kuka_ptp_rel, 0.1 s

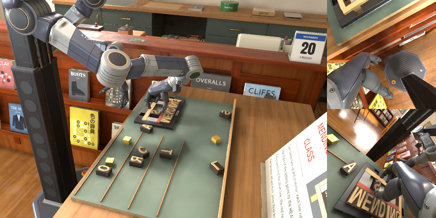R joints -4 64 -75 39 94 -108 -138, 423 3 61, -11 9 -99, -99 -2 10, 25, tips 15 19 124, 15 74 125, 7 44 74, -10 40 66, -22 39 60. L joints 20 -42 -15 125 0 -80 0, 164 127 -10, -52 -22 -82, -84 -3 54, 96, tips 15 12 123, 21 -106 124, 4 -106 125, -13 -107 122, -28 -104 102. Torso joints 673. Base. Camera 707 -953 645, -22 83 -51, 96 27 3

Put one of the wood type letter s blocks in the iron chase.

R: PTP_REL {A1 0.31, A2 -0.08, A3 0.01, A4 0.52, A5 -0.11, A6 0.24, A7 0.38}
R: GRIP(22.0)
R: SET_thumb({thumb_x -0.2, thumb_y 2.7, thumb_z 0.0})
R: SET_index({index_x 0.0, index_y -1.8, index_z 0.0})
L: PTP_REL {A1 0.00, A2 0.00, A3 0.05, A4 0.00, A5 0.05, A6 0.00, A7 -0.04}
